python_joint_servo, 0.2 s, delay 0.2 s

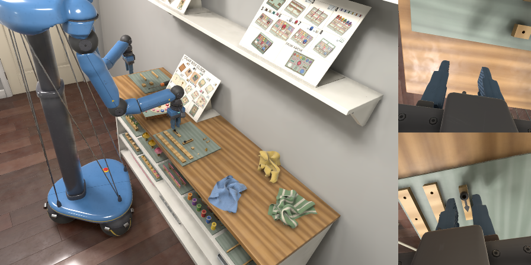R joints -6 12 92 0 -103 -103, 505 -173 859, 0 0 -100, 95 32 0, 24. L joints 45 1 113 1 -110 -31, 336 472 904, 6 4 -100, 25 -97 -3, 44. Torso joints 730. Base. Camera 117 -1449 1862, 31 73 -61, 94 -32 10
right.servo_j([-0.098, 0.205, 1.598, 0.005, -1.803, -1.799])
right.gripper.move(0.024)
left.servo_j([0.794, 0.012, 1.978, 0.013, -1.917, -0.533])
left.gripper.move(0.044)
torso.move(0.730)
base.move(0.000, 0.000, 0.000)

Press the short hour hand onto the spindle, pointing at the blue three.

right.servo_j([-0.102, 0.201, 1.568, -0.002, -1.770, -1.794])
